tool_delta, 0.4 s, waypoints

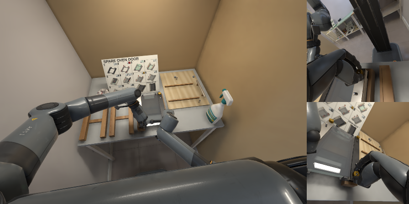R 81 710 347, 0 100 0, 20 0 98, 13, tips 16 31 123, 25 62 125, 6 60 124, -14 43 56. L -85 709 326, 0 100 0, -68 0 73, 13, tips 16 -32 123, 25 -62 124, 6 -61 124, -14 -42 57. Base. Camera 759, 0 82 57, 100 0 0

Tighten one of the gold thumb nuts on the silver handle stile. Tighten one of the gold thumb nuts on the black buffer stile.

R500500500500500500501t500499500i500501500m500501500r500500500 L500500500500500500501t500501500i500499500m500499500r500501500 B500500500
